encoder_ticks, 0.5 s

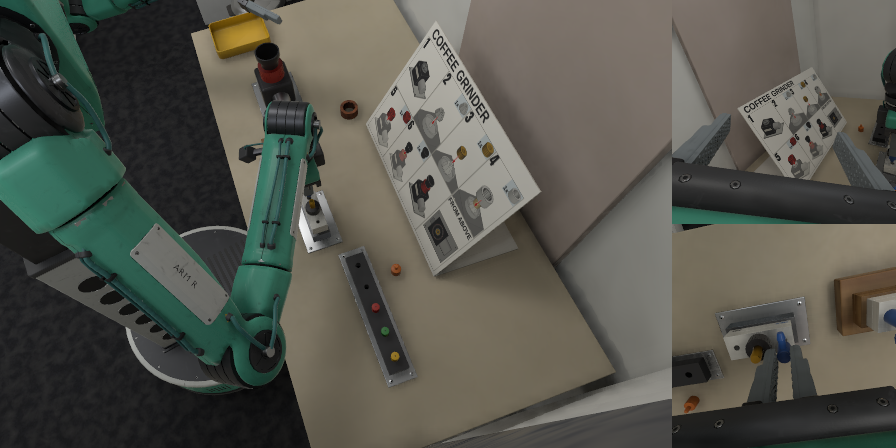R joints 11 38 -43 122 35 -99 63, 382 -202 106, 1 0 -100, 19 98 0, 14. L joints 5 28 -20 117 -93 41 -73, 525 72 326, 44 -90 -7, -85 -39 -36, 110. Torso joints 905. Base. Camera 231 -695 944, 17 41 -90, 87 -50 -6
2172,2484,1553,3432,2444,923,2769,14,2109,2365,1823,3384,990,2509,1214,110,905,0,0,2048

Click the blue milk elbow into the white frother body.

2172,2480,1558,3413,2463,923,2764,0,2109,2364,1823,3384,990,2509,1214,110,905,0,0,2048
